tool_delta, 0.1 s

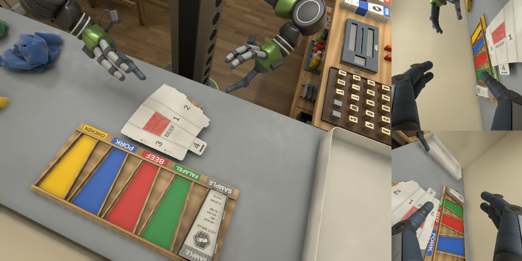R -130 420 362, 73 28 -62, -19 -79 -59, 90, tips 0 -54 146, 12 53 147, -12 53 147. L 125 425 374, -86 15 -49, 17 99 0, 89, tips 0 54 145, 12 -52 147, -12 -52 147. Base. Camera 676, 6 89 44, 100 -7 0

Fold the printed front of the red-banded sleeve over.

R493502502500500500501t500500500i500500500m500500500 L497502506499500500501t500500500i500500500m500500500
